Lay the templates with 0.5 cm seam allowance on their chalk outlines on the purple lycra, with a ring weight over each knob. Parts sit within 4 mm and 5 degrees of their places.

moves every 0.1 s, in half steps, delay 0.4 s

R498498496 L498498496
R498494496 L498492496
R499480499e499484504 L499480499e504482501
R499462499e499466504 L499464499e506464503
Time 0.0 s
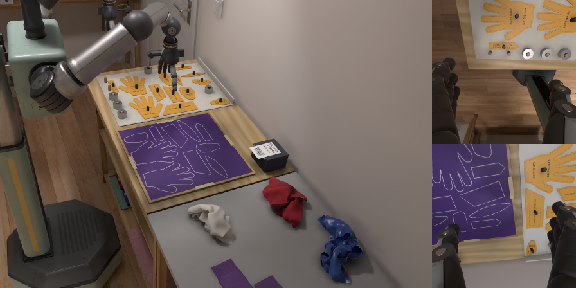C539 R470733642500600501462499592126t500425645i523574647m500574647r477574647e448644569 L394722715500600501538501407126t500576645i523426647m500426647r477426647e320633705

R498452496e499458504 L498452496e504454501
R498446496e497456503 L498446496e503452497
R498450496e497458503 L498450496e504456498
R498458496e499462504 L498456496e504460501
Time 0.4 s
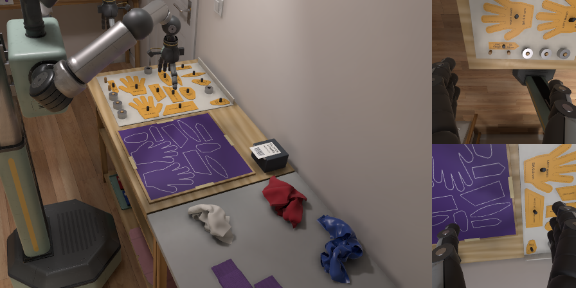C539 R470730642500600501462499592126t500425645i523574647m500574647r477574647e448642569 L394719715500600501538501407126t500576645i523426647m500426647r477426647e320631705

R500462497e500464506 L499460499e504460501
R499468499e503466505 L499468499e506462505
R497484497e504480504 L498482496e506478508
L498494496e506492505
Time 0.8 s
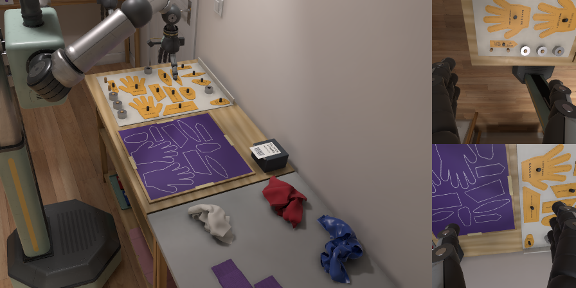C539 R470719641500600501462499592126t500425645i523574647m500574647r477574647e447632569 L394708715500600501538501407126t500576645i523426647m500426647r477426647e320621705

hold
hold
hold
hold
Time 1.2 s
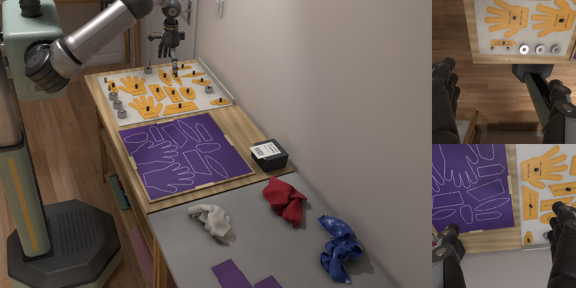C539 R470714642500600500462499592126t500425645i523574647m500574647r477574647e448625570 L394703715500600501538501407126t500576645i523426647m500426647r477426647e320614706

B500501495
B499503485
B498505473
B497508462
B497510452
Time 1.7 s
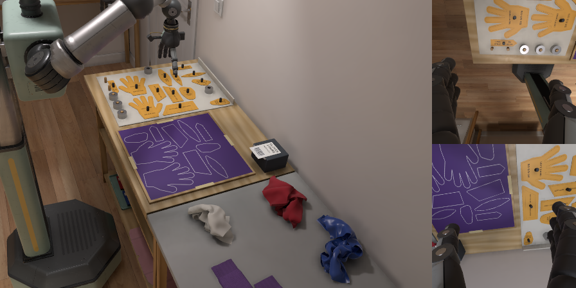C539 R470714641500600500462499592126t500425645i523574647m500574647r477574647e448625569 L394703715500600501538501407126t500576645i523426647m500426647r477426647e320614706

B496512443
B496513435
B496514429
B496514427
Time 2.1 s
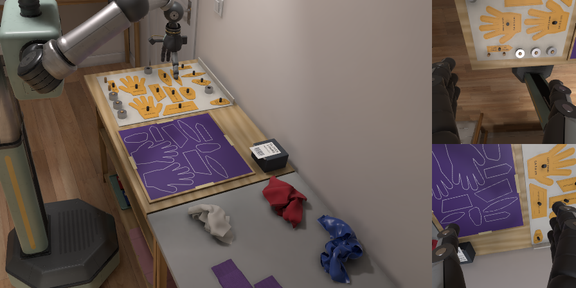C539 R473714632500600500471500596126t500425645i523574647m500574647r477574647e445625564 L404703712500600501529501404126t500576645i523426647m500426647r477426647e328614709

B495515425
B495515425
B496515427
B496514432
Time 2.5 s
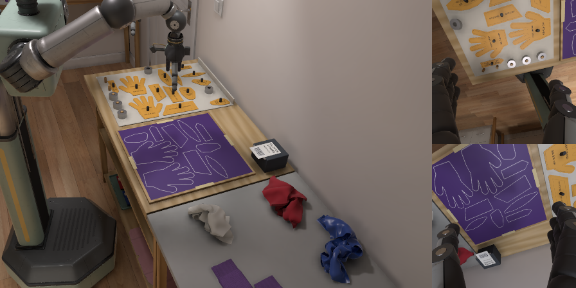C539 R477714610500600500491500600126t500425645i523574647m500574647r477574647e436625549 L426703702500600501509501400126t500576645i523426647m500426647r477426647e349614714

B496512439
B497510446
B498509455
B498507466
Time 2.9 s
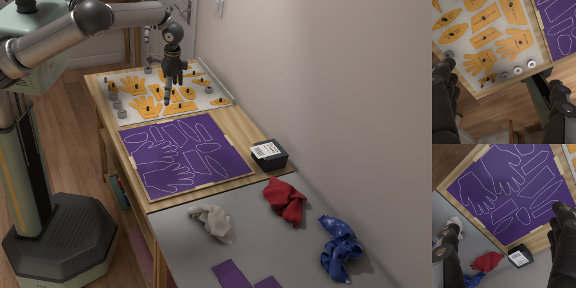C539 R475714585500600501514499599126t500425645i523574647m500574647r477574647e422625535 L447703686500600501486501401126t500576645i523426647m500426647r477426647e376614715

B498504479
R496498500 B499502490
hold
hold
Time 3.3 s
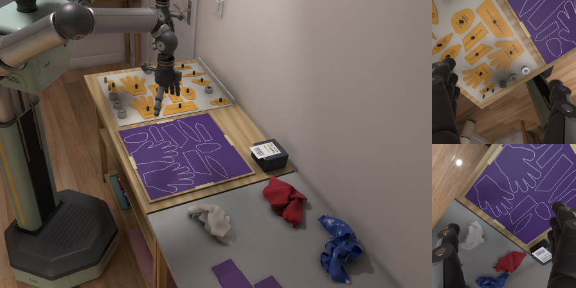C539 R472714568500600501529499596126t500425645i523574647m500574647r477574647e410625526 L459703673500600501471501404126t500576645i523426647m500426647r477426647e395614712

hold
hold
E506499
E527495
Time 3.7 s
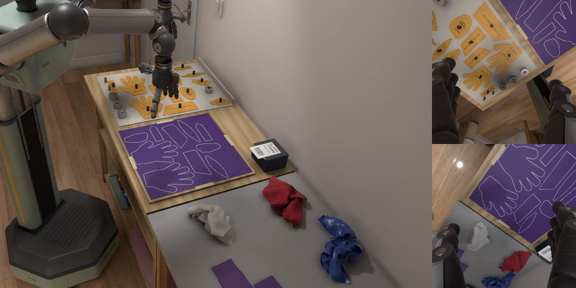C539 R470714565500600501532499595126t500425645i523574647m500574647r477574647e407625525 L461703671501600500468501405126t500576645i523426647m500426647r477426647e399614711

E557490
E583485
E594483
E583485
E555490
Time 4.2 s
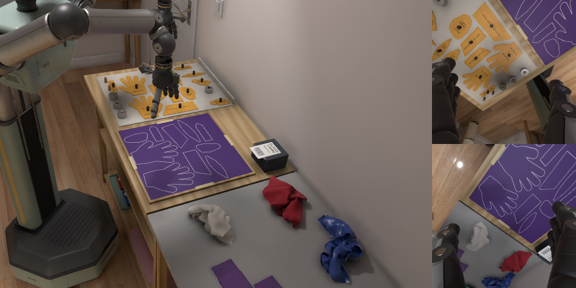C539 R471714565500600500532499595126t500425645i523574647m500574647r477574647e407625525 L461703670501600500468501405126t500576645i523426647m500426647r477426647e399614711

hold
hold
hold
hold
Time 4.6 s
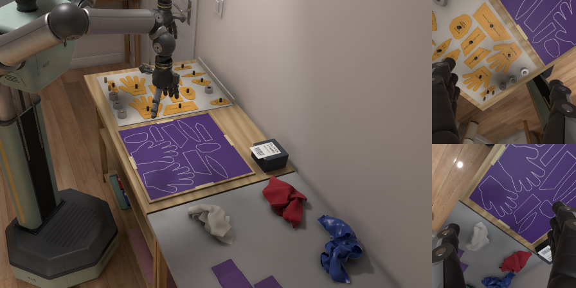C539 R471714565500600500532500595126t500425645i523574647m500574647r477574647e407625525 L461703671501600500468501405126t500576645i523426647m500426647r477426647e399614711

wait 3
Li500495498r500495498
Li500487494r500487494
Li500477487r500477487
hold
Li500485489r500485489
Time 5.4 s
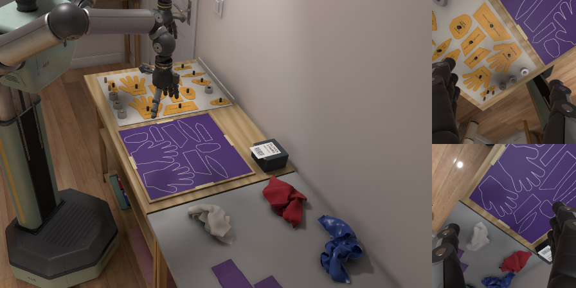C539 R471714565500600500532499595126t500425645i523574647m500574647r477574647e407625525 L461703671501600500468501405126t500576645i523426647m500426647r477426647e399614711

Li500491493r500491493
hold
hold
hold
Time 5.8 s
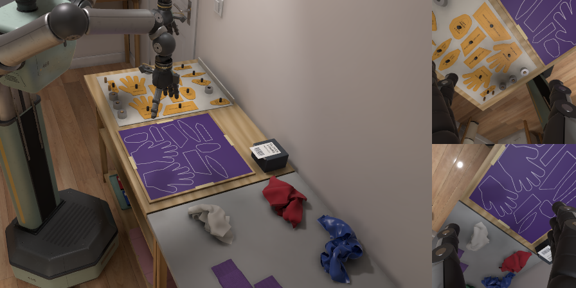C539 R471714565500600500532499595126t500425645i523574647m500574647r477574647e407625525 L461703671501600500468501405126t500576645i523404635m500426647r477404635e399614711

L497500501500498500500
L496502507500494500500
L496506516499488497500
L495510525497480496500
L493516533497474496500e486518522
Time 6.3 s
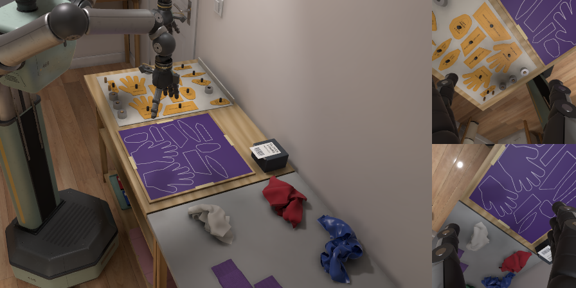C539 R471714565500600500532499595126t500425645i523574647m500574647r477574647e407625525 L461703671501600500468501405126t500576645i523398630m500426647r477398630e399614711

L492522539497468496500e485522523
L489530540497462498500e483530530
L486538541496458500500
L485546540496456500500
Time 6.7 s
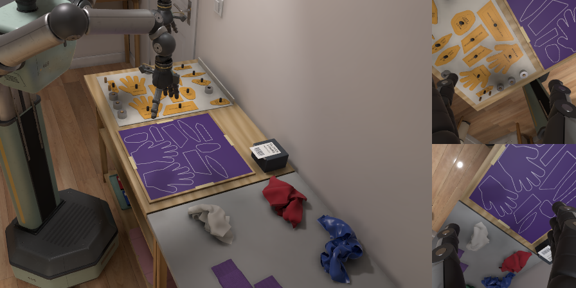C539 R471714565500600501532499595126t500425645i523574647m500574647r477574647e407625525 L461705675502600499480500402126t500576645i523398630m500426647r477398630e397617715

L480554535496454500500e486554538
L476562530495452502500e487562539
L475568520494452503500e491566536
L476572510495454504500e500570532
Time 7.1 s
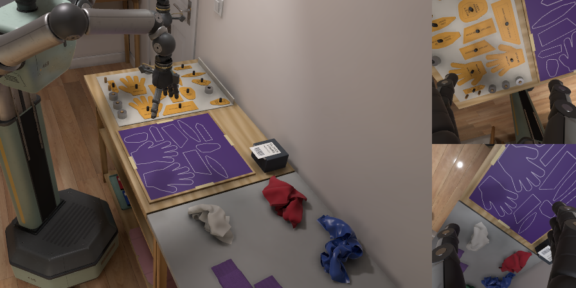C539 R471714565500600501532499595126t500425645i523574647m500574647r477574647e407625525 L459713684504600497509496401126t500576645i523398630m500426647r477398630e393623721

L475576500494456506500e505574528
L475576488496458507500e513574521
L476574477498460508500e521574516
L476572468498464508500e526574510
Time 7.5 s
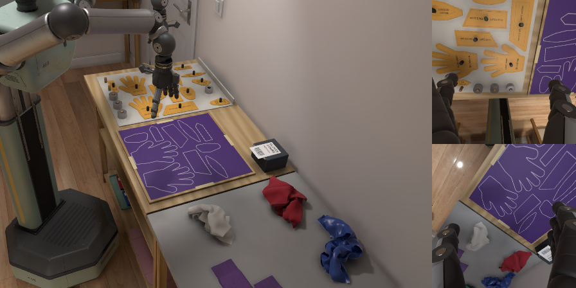C539 R471714565500600500532499595126t500425645i523574647m500574647r477574647e407625525 L454728690504600492545491411126t500576645i523398630m500426647r477398630e389636730

L478568462501468507500e531568506
L480562459502470505500e534564501
L482554458503474506500e538558498
L484546459504478505500e543550492
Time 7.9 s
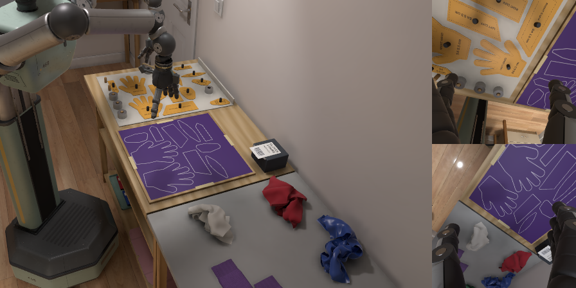C539 R471714565500600500532499595126t500425645i523574647m500574647r477574647e407625525 L450745687501599490571492430126t500576645i523398630m500426647r477398630e391652735

L484542463505482503500e541542489
L489534466506484501500
L489528471506486501500
L491522475507488499500
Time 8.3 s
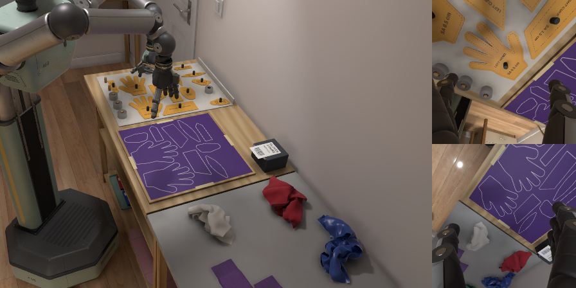C539 R471714565500600500532499595126t500425645i523574647m500574647r477574647e407625525 L446759679498600491585497447126t500576645i523398630m500426647r477398630e397665735

L494518478508490498500
L495512484505492498500
L497508489504494497500e521506491
Re503500506 L498506492504496497500e517498491
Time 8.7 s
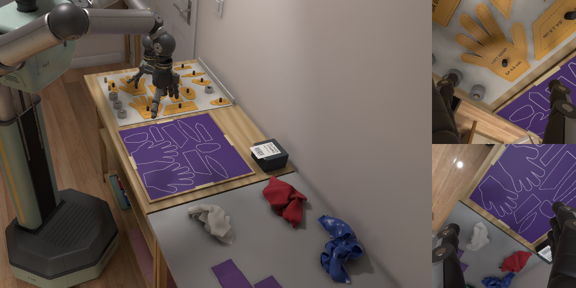C539 R471714565500600500532499595126t500425645i523574647m500574647r477574647e407625525 L444767672498600495590500457126t500576645i523398630m500426647r477398630e406673732

L497502494
hold
hold
hold
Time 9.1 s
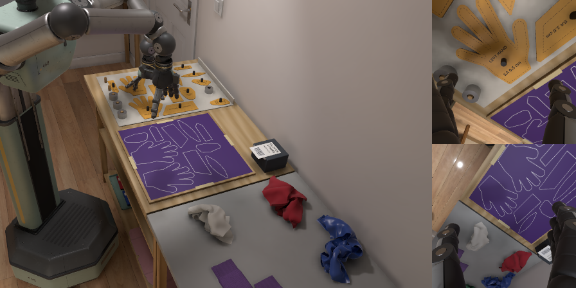C539 R471714565500600500532499595126t500425645i523574647m500574647r477574647e407625525 L444770669499600499593500463126t500576645i523398630m500426647r477398630e411676730

hold
hold
hold
L497496498
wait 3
R494498485500502500500 L497500498t500497500m500504500
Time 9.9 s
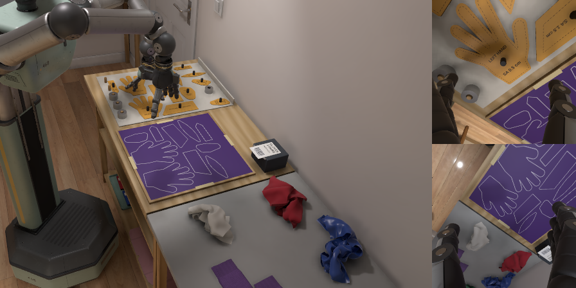C539 R471714565500600500532499595126t500425645i523574647m500574647r477574647e407624525 L444770668500600500593500463126t500576645i523398630m500426647r477398630e412675729

R492498470500504500500 L497502498502498501500t500493500m500507500
R489498455500506500500 L497504498t500490500m500509500
R486498447500508500500 L498504499t500489500m500510500
R483498440500510500500 L498506499t500491500m500510500
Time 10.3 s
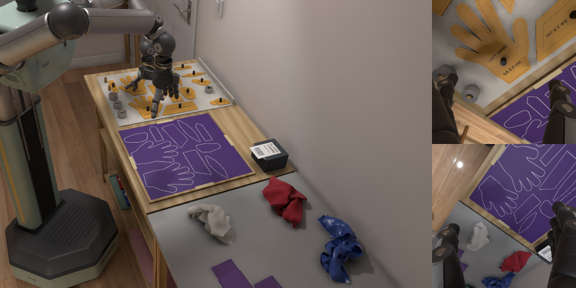C539 R471714565500600500532500595126t500425645i523574647m500574647r477574647e407624525 L443770668500600500593500463126t500575645i523398630m500426647r477398630e412675729

R480498434500512500500 L497506498t500492500m500511500
R476500429500512500500 L497506498t500494500m500511500
R472500423500514500500 L497508501t500494499m500511499
R469498421500514500500e466496446 L497510501502500501500t500494499m500511500
